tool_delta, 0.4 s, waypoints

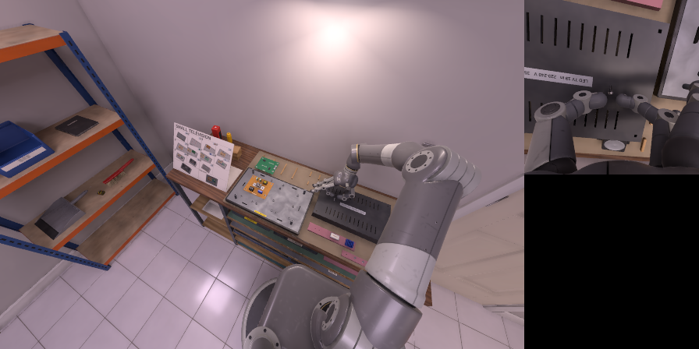R 396 823 490, -14 96 -23, -93 -5 36, 13, tips 0 -20 158, 30 125 157, 0 17 160, -30 119 162. Base. Head 28 52. Camera 1741, 0 79 62, 100 0 0

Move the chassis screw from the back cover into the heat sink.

R497499510500500499501t500500499i500500500m500500500r500505495 B500500500 E499500
